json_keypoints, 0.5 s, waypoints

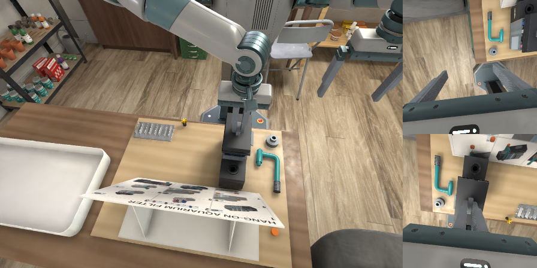R 579 -5 174, 0 0 -100, -1 -100 0, 13. L 509 273 283, 0 0 -100, 0 -100 0, 128. Base. Camera 968 -35 696, -55 -13 -82, -16 99 -5
{"right": {"points": [579.5, -5.8, 294.0, 579.3, 11.1, 174.0, 579.0, -22.1, 173.9]}, "left": {"points": [509.5, 273.3, 402.7, 509.3, 199.2, 282.7, 509.2, 347.2, 282.6]}, "base": [0.0, 0.0, 0.000]}

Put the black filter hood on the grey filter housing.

{"right": {"points": [578.6, -8.6, 280.0, 579.3, 1.6, 160.0, 579.1, -18.5, 160.0]}, "left": {"points": [509.6, 273.0, 402.7, 509.4, 199.0, 282.7, 509.3, 347.0, 282.7]}, "base": [-0.2, -0.2, 0.000]}
